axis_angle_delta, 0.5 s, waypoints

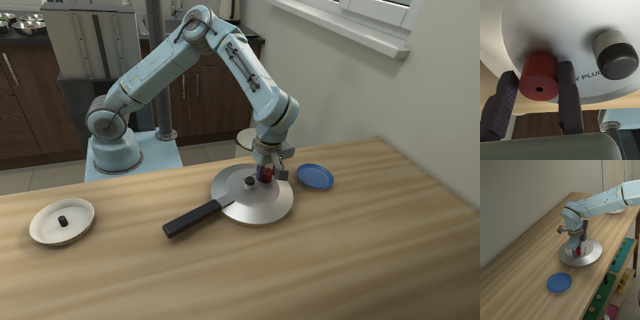R 440 367 53, 0 -1 -100, 14 -99 1, 41. Camera 880 90 509, -70 34 -63, 35 93 10

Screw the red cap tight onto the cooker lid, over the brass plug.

position: 1.6 0.7 0.0; rotation: 0.00 0.01 1.00 54.4; gripper: 4.0
